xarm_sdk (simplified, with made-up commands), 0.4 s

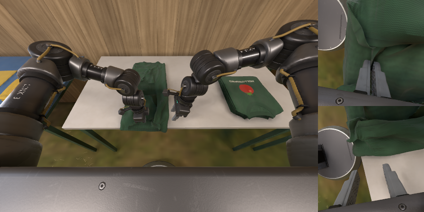R 403 -78 102, 0 24 -97, 100 0 0, 43. L 413 88 19, 0 -10 -99, 100 0 0, 5. Base. Head 0 55. Camera 122 0 581, 57 0 -82, 0 -100 0
right.set_servo_cartesian([403.4, -77.7, 102.3, 179.8, -14.0, 90.1])
right.set_gripper_position(330)
left.set_servo_cartesian([413.4, 88.0, 19.4, 179.8, 6.0, 89.8])
left.set_gripper_position(40)
base.move(0.0, 0.0, 0.0)
head.move(0.0, 55.1)

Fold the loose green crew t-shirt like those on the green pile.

right.set_servo_cartesian([403.3, -77.6, 102.3, 179.8, -14.0, 90.1])
left.set_servo_cartesian([393.4, 88.2, 32.3, 179.9, 6.0, 89.8])
left.set_gripper_position(0)
